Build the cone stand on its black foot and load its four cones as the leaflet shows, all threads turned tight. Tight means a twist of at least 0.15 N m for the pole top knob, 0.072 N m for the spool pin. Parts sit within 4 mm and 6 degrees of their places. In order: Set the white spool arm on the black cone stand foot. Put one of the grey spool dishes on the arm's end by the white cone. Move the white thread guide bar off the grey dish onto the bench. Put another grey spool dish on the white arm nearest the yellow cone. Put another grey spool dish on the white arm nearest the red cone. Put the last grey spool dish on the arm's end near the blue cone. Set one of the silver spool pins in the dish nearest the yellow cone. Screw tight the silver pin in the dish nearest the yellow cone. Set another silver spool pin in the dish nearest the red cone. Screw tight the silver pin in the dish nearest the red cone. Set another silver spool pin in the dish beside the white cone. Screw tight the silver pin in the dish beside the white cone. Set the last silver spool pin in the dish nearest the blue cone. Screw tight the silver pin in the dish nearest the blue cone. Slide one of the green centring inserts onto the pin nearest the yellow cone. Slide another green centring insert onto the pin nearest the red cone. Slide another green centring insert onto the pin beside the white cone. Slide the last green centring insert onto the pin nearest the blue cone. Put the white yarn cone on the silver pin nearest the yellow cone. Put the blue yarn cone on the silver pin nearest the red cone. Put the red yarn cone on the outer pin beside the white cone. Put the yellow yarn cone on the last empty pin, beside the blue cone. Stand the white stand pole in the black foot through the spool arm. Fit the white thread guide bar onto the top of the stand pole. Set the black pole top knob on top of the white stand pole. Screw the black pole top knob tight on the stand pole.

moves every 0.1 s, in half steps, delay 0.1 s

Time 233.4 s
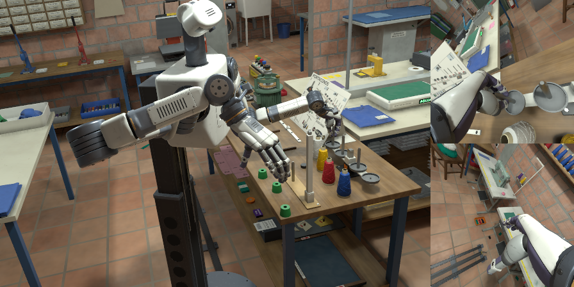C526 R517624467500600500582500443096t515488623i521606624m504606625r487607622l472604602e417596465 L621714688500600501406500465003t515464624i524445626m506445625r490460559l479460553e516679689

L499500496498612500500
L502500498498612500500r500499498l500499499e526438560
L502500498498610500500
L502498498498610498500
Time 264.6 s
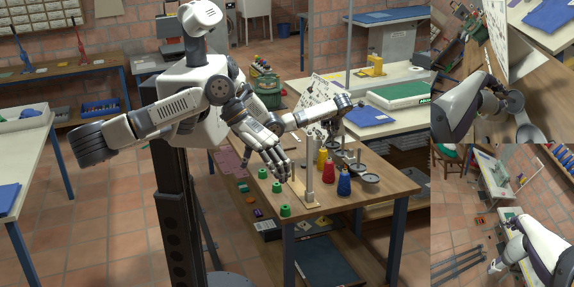C526 R517624466500600500582500443096t515488623i521606624m504606625r487607622l472604602e417596465 L620715688500600500506500400003t516462624i524443625m506446625r490460563l479461557e538684659

L498500500500616500500r500500497
L500500500500616500500t500484494m499506497r500500497l500500498
L500500498500616500500e423486602
L500500498500616500500
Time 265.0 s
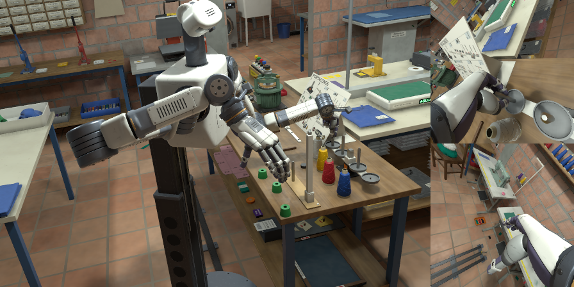C526 R517624467500600500582500443096t515488623i521606624m504606625r487607622l472604602e417596465 L620715688500600501435500424002t516463624i524443625m506447625r490460559l479461554e521685677

L500498498498616500500r500499498l500499498
L502498500498614498500
L502500498498614498500
L502500498498612500500r499499499l500499499
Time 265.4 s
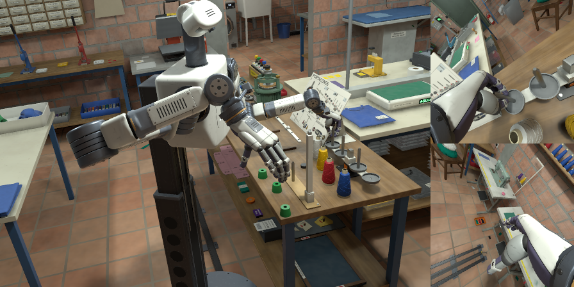C526 R517624467500600500582500443096t515488623i521606624m504606625r487607622l472604602e417597465 L620715689500600501400500491002t515462624i524443625m505447625r491460557l479460552e515674697

L499498496498610500500e534438551
L501498496498610500500
L501500496498610500500m501505498r500498500l500499500
L501498496498612500500
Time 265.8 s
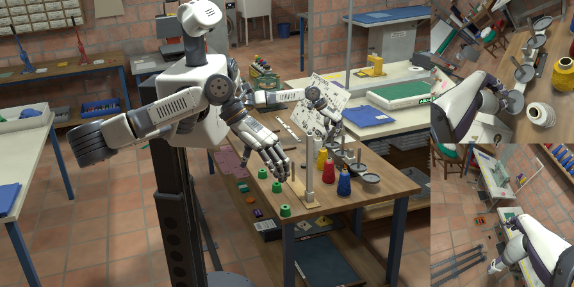C526 R517624467500600500582500443096t515488623i521606624m504606625r487607622l472604602e417596465 L620715689500600501421499561002t516463624i524443625m505448624r490459556l478459551e524663704

L501498496498614500500
L501498494498614500500t497484494m500502499r500499499
L499498494500602500500
L499496494500566500500t494484494i498511496m500499500
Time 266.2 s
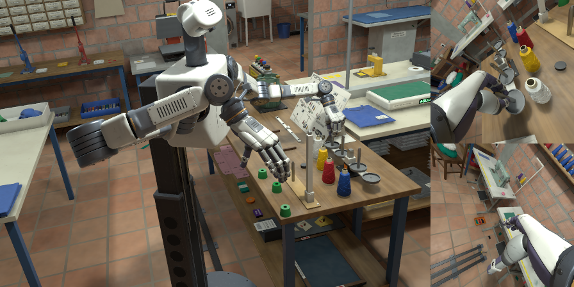C526 R517624467500600500582500443096t515488623i521606624m504606625r487607622l472604602e417596465 L620715689500600500483500599001t520462624i524442625m506451623r490457556l478458551e544656697

hold
Lt492485494
hold
Lt491486494i497512495
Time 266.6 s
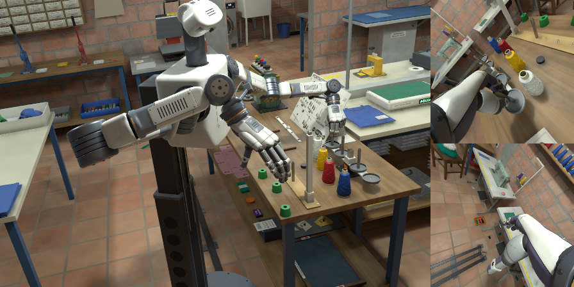C526 R517624467500600500582500443096t515488623i521606624m504606625r487607622l472604602e417596465 L620714689501600500502500600000t520461624i524442625m506450623r490457556l478458551e547655695

hold
Lt495491497i498508498
L499500494500498502500t499498499i500502499m500499500
L499500494500492500500t501501500i500498500m500498500
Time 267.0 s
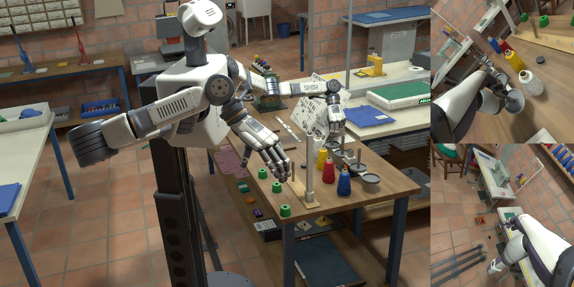C526 R517624467500600500582500443096t515488623i521606624m504606625r487607622l472604602e417596465 L620715689501600500502500600000t519462624i524442626m506450623r490457556l478458551e547655695

L499500494500482500500t500503500i500497500m500496500
L499500496500466500500t499504500i500495500m500491501r500501501l500500501
L500500498500438500500t496505500i500496500m500488502r500502504l501502503
L500500498500412500500t495504500i500499500l501503504
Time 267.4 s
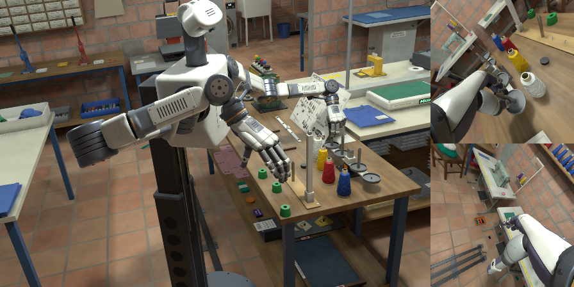C526 R517624467500600500582500443096t515488623i521606624m504606625r487607622l472604602e417596465 L620715688500600501486500599010t520467624i524438626m506445624r490457556l478458551e540658699

L498500498500396500500t495504500r500502507l500501504
L498500500498392500500t498500500l500501502e403530526
L500500500498394498500m501500500l500500502
L500500498500398498500r500500502
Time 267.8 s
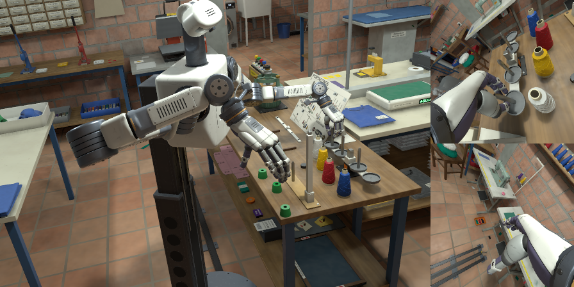C526 R517624467500600500582500443096t515488623i521606624m504606625r487607622l472604602e417596465 L620715688500600500426499568017t515470624i524438626m506437625r490460563l478460556e522663705

L500500498500398500500t500499500r500500502l501500502e449536487
L500500498500404500500
L502500500500434498500l500500502
Ll500500502
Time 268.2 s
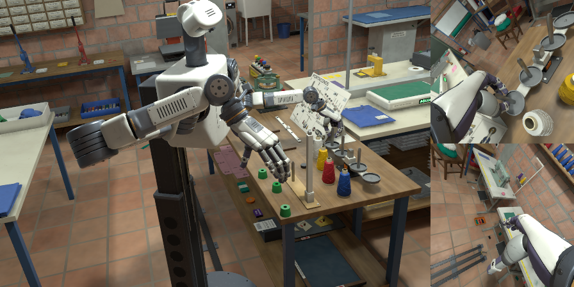C526 R517624467500600500582500443096t515488623i521606624m504606625r487607622l472604602e417596465 L620714688500600500400500509016t515469624i524438626m507438625r490460565l479461558e514670701

hold
hold
hold
hold
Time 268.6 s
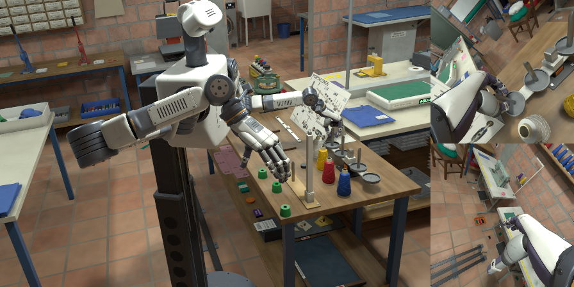C526 R517624467500600500582500443096t515488623i521606624m504606625r487607622l472604602e417596465 L620715688501600500400501503016t515469624i524438626m507438625r490460566l479461559e514671700

L498500498
hold
hold
hold
L498500500500504500500t500495500i500506500m500504500
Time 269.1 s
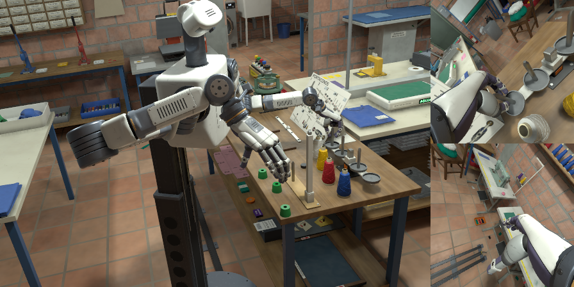C526 R517624467500600500582500443096t515488623i521606624m504606625r487607622l472604602e417596465 L620715688501600500400500503016t515469624i524438626m507438625r490460566l479461559e514671700

L498502500500506500500
L498502502500508500500i499507499m500504500
L500502502500508500500t500501500i499507499m500505500
L500502500500510500500m499500500
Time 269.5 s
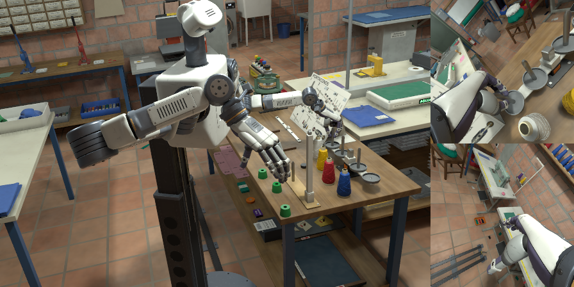C526 R517624467500600500582500443096t515488623i521606624m504606625r487607622l472604602e417596465 L620715688501600500400501508007t515465625i524445625m507442625r490460566l479461559e514670701

L500502500500510500500t500495498i500502499m499501499
L498500500500516500500t501484495i499503498m499503498r500499498l500500498
L498500502500528500500t502479492i498505497m500508496r500500497l501500497
L500500502500556502500t501486495i498505498m500506497
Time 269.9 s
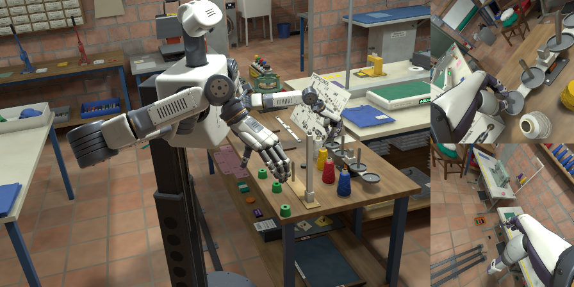C526 R517624466500600500582500443096t515488623i521606624m504606625r487607622l472604602e417596465 L620715688501600501402500519003t516462623i524446625m506442625r490459564l479461558e515667703

L500500502500582502500t501487496i498506498m500508497r500500497l501499497e538462519
L502498500498598500500i499507497r500500497
L502500500498602500500t498485494i498509496m500508496l500500498
L502500500500604500500t496483493i498510496r500500497l500500498
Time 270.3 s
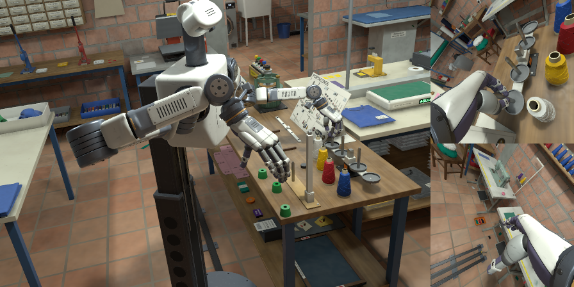C526 R517624467500600500582500443096t515488623i521606624m504606625r487607622l472604602e417596465 L620715689500600500430500571002t521462624i524445625m506445624r490460561l479460555e524661705

L500500498500604500500t494483493m500506497l500500498
L500500498500604500500t492487495i498510496m500503498r500499497l500499498
L500500498500596500500t490487494i498512495m500503498l500499498
L500498498500566500500t488486494i497513495m500503498
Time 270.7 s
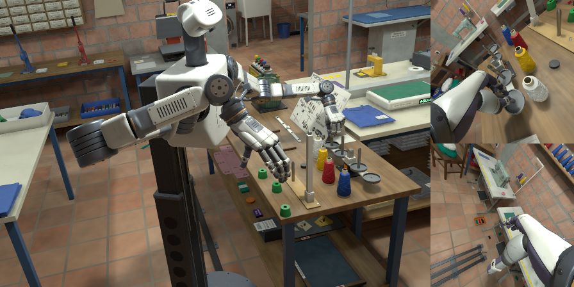C526 R517624467500600500582500443096t515488623i521606624m504606625r487607622l472604602e417596465 L620715689500600500482500598000t524459623i524444625m505447623r490459558l479460553e538657701

L499498496500530500500t487487494r499499499
Lt486488495m501501499l500499499
hold
Lt485488495r500499499
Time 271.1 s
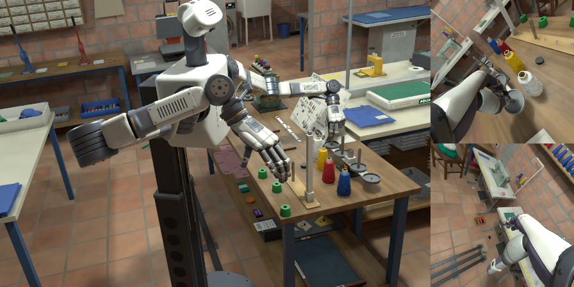C526 R517624467500600500582500443096t515488623i521606624m504606625r487607622l472604602e417596465 L620715689500600500503500600000t524458622i524444626m505448623r490458557l478458551e547654696

hold
Lt491492497i498510497
Lt497498499i500503499m500500499
Lt500501500i500499500m500498500r500501501
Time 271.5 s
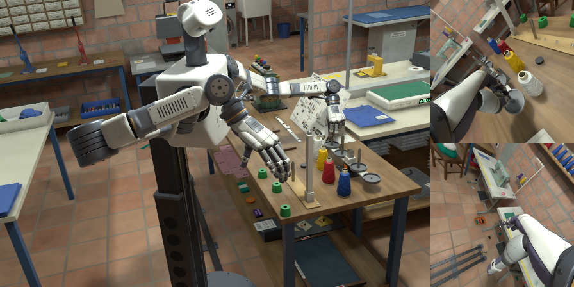C526 R517624467500600500582500443096t515488623i521606624m504606625r487607622l472604602e417596465 L620715689500600500503500600000t525458622i524443626m505448623r490458556l478458551e547654696

Lt499503500i500496500m500496500
Lt498506500i499493500m500493501l500500501
Lt493513501i499489500m500486502r500501502l500501501
Lt490515501i500492499m501485502r500501506l501502505
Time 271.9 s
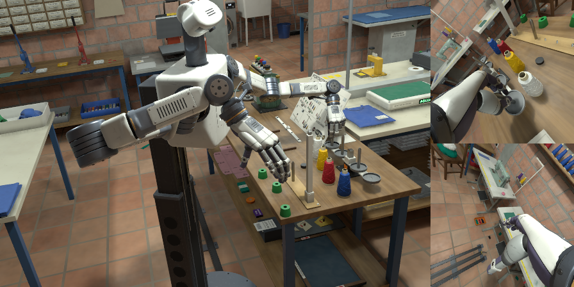C526 R517624466500600500582500443096t515488623i521606624m504606625r487607622l472604602e417596465 L620715688500600500503500600010t524465623i524437626m505441623r490459557l478458552e547654696

Lt492510502i500496500m501491502r500500505l500501503
Lt495504501m501498501r500500503l501502505
Lr500500502l500501504
Lr500500502
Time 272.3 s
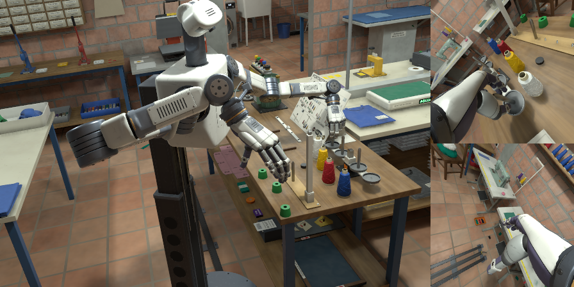C526 R517624467500600500582500443096t515488623i521606624m504606625r487607622l472604602e417596465 L620715688500600500503500600027t515474624i524432626m506432625r490460562l479461557e547654696

Lt500499500r500500502
L500494500r500500502l501500501
L500474500r500500502
L500450502
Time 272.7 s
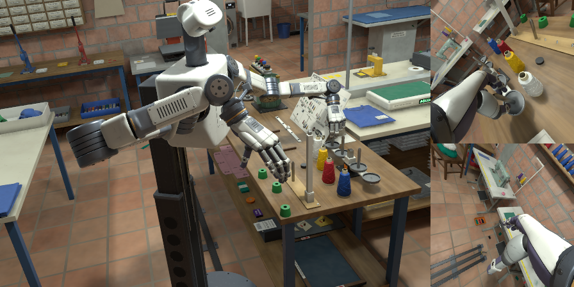C526 R517624467500600500582500443096t515488623i521606624m504606625r487607622l472604602e417596465 L620713688500600500503500600026t515474624i524432626m506433625r490460565l479461559e546654696

L500426500
L493416495
L470432471
L443462446
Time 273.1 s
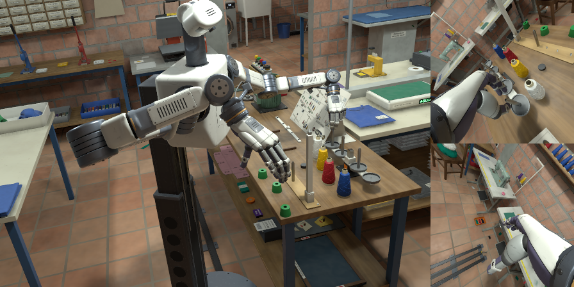C526 R517624467500600500582500443096t515488623i521606624m504606625r487607622l472604602e417596465 L618699687501600501503499600026t515474624i524433626m506433625r490460566l479461559e543651702

L423486425
L416496420
L415500416
L415502416
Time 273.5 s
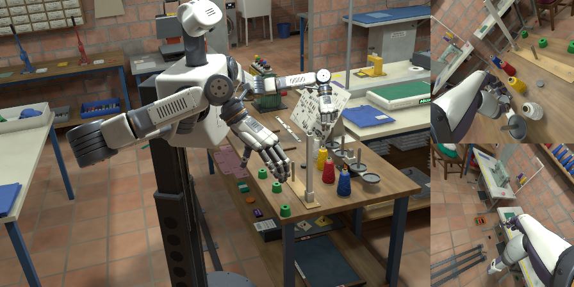C526 R517624467500600500582500443096t515488623i521606624m504606625r487607622l472604602e417596465 L602697672501600501503499600026t515474624i524433626m506433625r490460566l479461559e528654709

L415502416
L415502416
L415500416
L416502420
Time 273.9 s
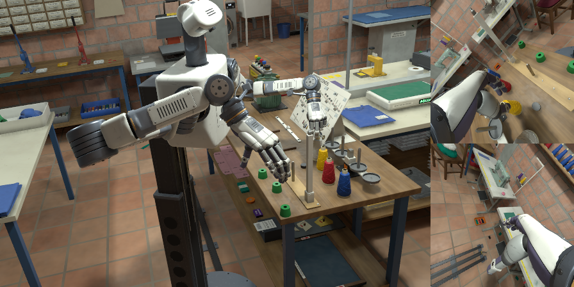C526 R517624467500600500582500443096t515488623i521606624m504606625r487607622l472604602e417596465 L586697655501600501503499600026t515474624i524433626m506433625r490460566l479461559e516657711

L416514420
L420528423
L430544430
L440552442
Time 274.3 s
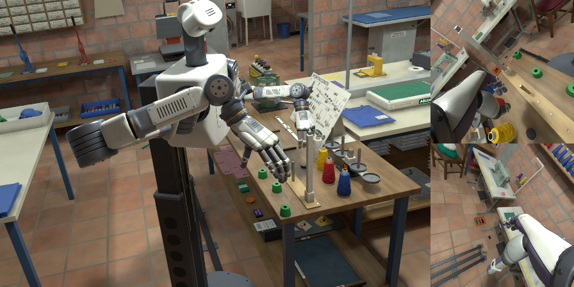C526 R517624467500600500582500443096t515488623i521606624m504606625r487607622l472604602e417596465 L570702640501600501503499600026t515474624i524433626m506433625r490460566l479461559e508662709

L455550457
L470540471
L487522486
L495510495
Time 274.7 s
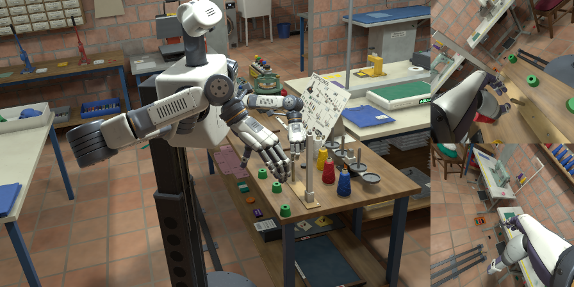C526 R517624467500600500582500443096t515488623i521606624m504606625r487607622l472604602e417596465 L564710634500600500503500600026t515474624i524433626m506433625r490460566l479461559e504666707

hold
hold
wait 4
L502498502
hold
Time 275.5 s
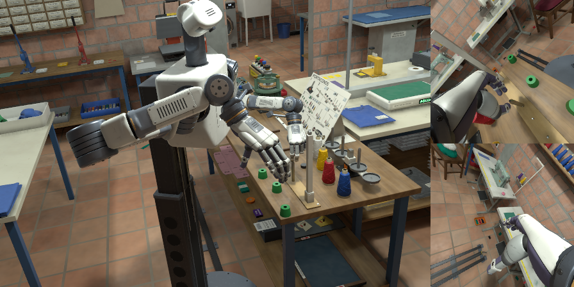C526 R517624467500600500582500443096t515488623i521606624m504606625r487607622l472604602e417596465 L564710634500600500503500600026t515474624i524433626m506433625r490460566l479461559e504666707

hold
hold
L498522502
L497544507500502502500
L495560507e485518486
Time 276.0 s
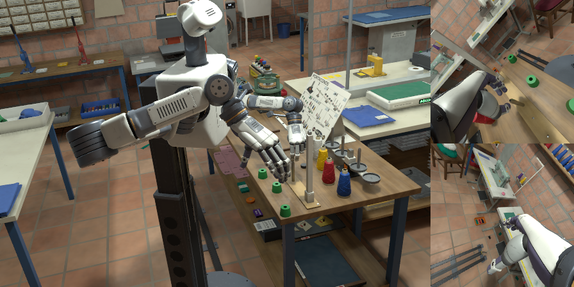C526 R517624467500600500582500443096t515488623i521606624m504606625r487607622l472604602e417596465 L564712634500600500503500600026t515474624i524433626m506433625r490460566l479461559e503666706

L499560504500502500500
L498558500
L500548500
L500528500
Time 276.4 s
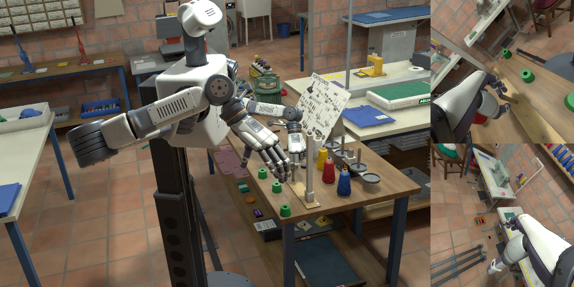C526 R517624467500600500582500443096t515488623i521606624m504606625r487607622l472604602e417596465 L563723635500600500504500600026t515474624i524433626m506433625r490460566l479461559e501669704

L500512500
hold
hold
hold
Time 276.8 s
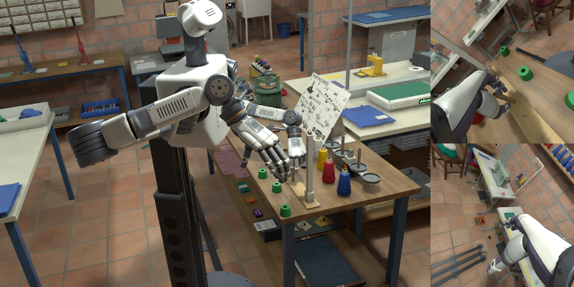C526 R517624467500600500582500443096t515488623i521606624m504606625r487607622l472604602e417596465 L563726635500600500504500600026t515474624i524433626m506433625r490460566l479461559e501670703

Lt500495500i500506500m500505500
hold
Lt500495500i500507500m500505500
Lt500496500i500507500m500505500
Lt500496500i500507500m500505500
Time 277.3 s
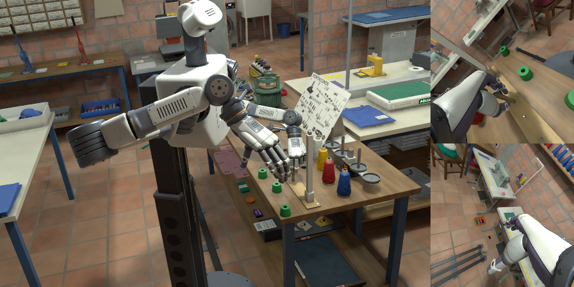C526 R517624467500600500582500443096t515488623i521606624m504606625r487607622l472604602e417596465 L563726635500600500504500600013t516468624i524440626m506439625r490460566l479461559e501670703

Lt499496500i500507499m500505500
Lt499495500i500507499m500505500
Lt500500499i500502499m500505500
Lt501500500m500503500
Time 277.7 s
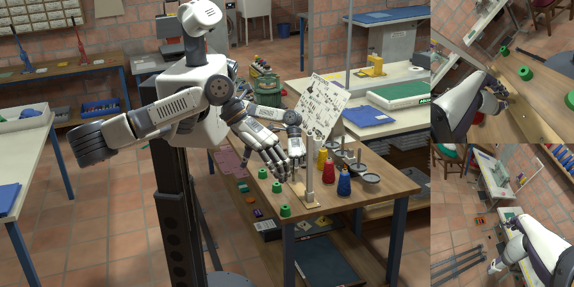C526 R517624467500600500582500443096t515488623i521606624m504606625r487607622l472604602e417596465 L563726635500600500504500600006t514466625i524446626m506443626r490460566l479461559e501670703

Lt501493498i499503499m500502499
Lt501487497i499505499m500502498r500500498l500500498
Lt500488497r500500497
L500492500m500504498l501500497
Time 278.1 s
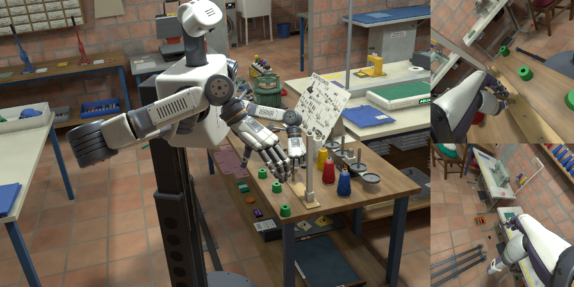C526 R517624467500600500582500443096t515488623i521606624m504606625r487607622l472604602e417596465 L563726635500600500504500600004t515464624i524446626m507444626r490460564l479461558e501670703

L500476500t501492498i498506498r500500497
L500464500r500500497l501500498
L500462500m499505498l500500498
L500470498t501491497r500500497l500500498
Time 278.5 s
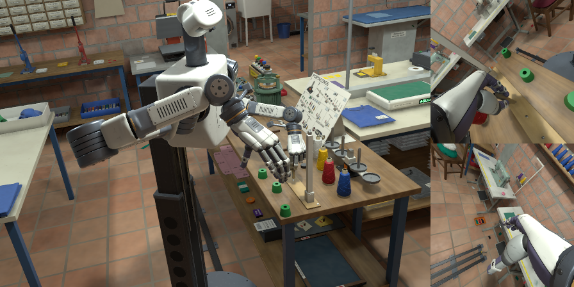C526 R517624467500600500582500443096t515488623i521606624m504606625r487607622l472604602e417596465 L563721635500600500504500600004t515465625i524446626m507444625r490460561l479461555e501668705

hold
Li499505498m500504498r500499497l500499498
hold
hold
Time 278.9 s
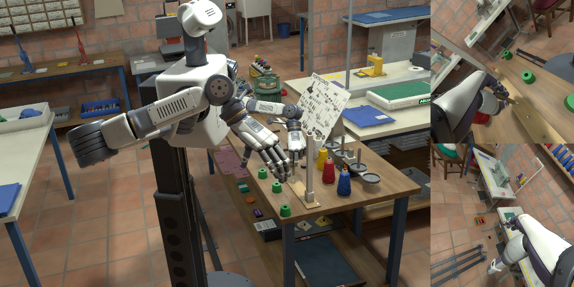C526 R517624467500600500582500443096t515488623i521606624m504606625r487607622l472604602e417596465 L563719635500600500504500600004t514465624i524446626m506444625r491459558l479460553e502668705

L509484515r499499499l500499499
L518468533
L528448554
L535440565r500499499l500499499e511468526
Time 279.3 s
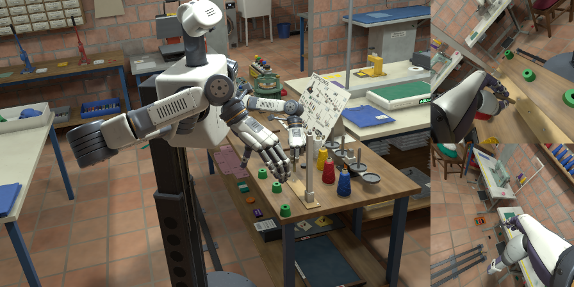C526 R517624466500600500582500443096t515488623i521606624m504606625r487607622l472604602e417596465 L565715639500600500504500600004t514465624i524446626m506444625r490458557l478459552e503666707

L540430572
L543426575
L543422577t502489497i498506498
L543424577500498500500t502488496m499505497
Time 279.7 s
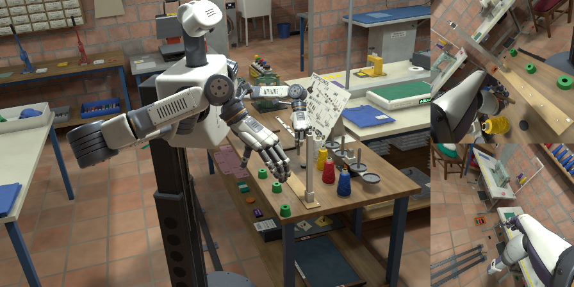C526 R517624467500600500582500443096t515488623i521606624m504606625r487607622l472604602e417597465 L573701653500600500504500600004t514465624i524446626m506444625r490458556l478458551e505659712

L540428574r500499499
L537436566i498507497
L528448554
L522460539
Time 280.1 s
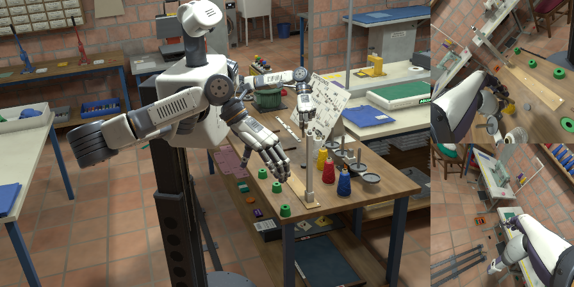C526 R517624467500600500582500443096t515488623i521606624m504606625r487607622l472604602e417597465 L581686668500600500503500600003t515464624i524446626m505445625r490457556l478458551e510651716

L512478522
hold
hold
hold
